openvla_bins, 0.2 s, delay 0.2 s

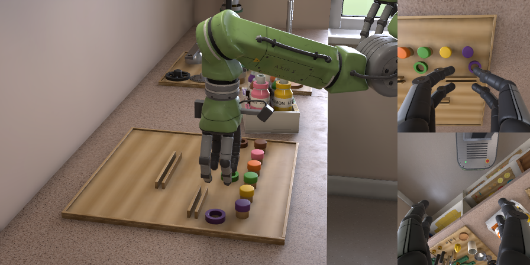R 479 -244 1482, 0 92 40, -76 26 -60, 126, tips 18 -74 147, 18 74 147, -18 74 147, -18 -74 147. L 41 70 1077, 0 91 41, -25 39 -88, 33, tips 18 25 146, 18 -25 147, -18 -25 146, -18 25 147. Base. Camera 591, 0 -92 -40

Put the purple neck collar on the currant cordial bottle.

128 128 128 128 128 128 255 128 128 128 128 128 128 128 128 128 128 128 128 128 138 130 128 128 128 68 128 128 128 128 128 128 128 128 128 128 128 128 128 128 128
